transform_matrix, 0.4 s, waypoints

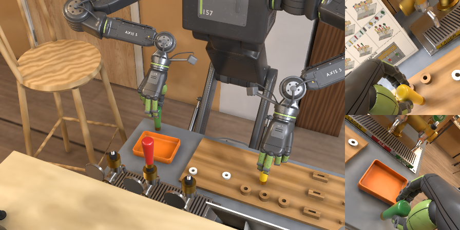R 338 -123 90, 0 0 -100, 100 -1 0, 22, tips 15 29 124, 23 66 125, 6 67 125, -10 42 56, -22 42 51. L 437 266 102, -1 -1 -100, -100 -1 1, 22, tips 15 -29 124, 24 -66 125, 7 -65 124, -10 -43 56, -22 -42 51. Base. Camera 1284 384 985, -69 -33 -65, -42 91 -2
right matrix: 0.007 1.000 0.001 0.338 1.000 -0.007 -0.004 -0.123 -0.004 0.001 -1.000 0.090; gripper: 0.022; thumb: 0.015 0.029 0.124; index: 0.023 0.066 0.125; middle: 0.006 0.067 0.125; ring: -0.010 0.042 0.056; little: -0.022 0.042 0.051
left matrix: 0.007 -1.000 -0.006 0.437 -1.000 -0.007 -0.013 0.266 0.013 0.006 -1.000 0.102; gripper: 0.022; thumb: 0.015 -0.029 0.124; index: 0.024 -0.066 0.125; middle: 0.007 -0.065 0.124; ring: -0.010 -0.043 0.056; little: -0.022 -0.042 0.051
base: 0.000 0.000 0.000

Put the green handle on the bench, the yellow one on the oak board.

right matrix: 0.007 1.000 0.001 0.337 1.000 -0.007 -0.004 -0.123 -0.004 0.001 -1.000 0.078; gripper: 0.007; thumb: 0.018 0.056 0.114; index: 0.022 0.052 0.121; middle: 0.006 0.054 0.120; ring: -0.010 0.043 0.056; little: -0.021 0.041 0.051
left matrix: 0.007 -1.000 -0.007 0.437 -1.000 -0.007 -0.013 0.267 0.013 0.007 -1.000 0.091; gripper: 0.006; thumb: 0.018 -0.057 0.113; index: 0.022 -0.051 0.120; middle: 0.006 -0.052 0.119
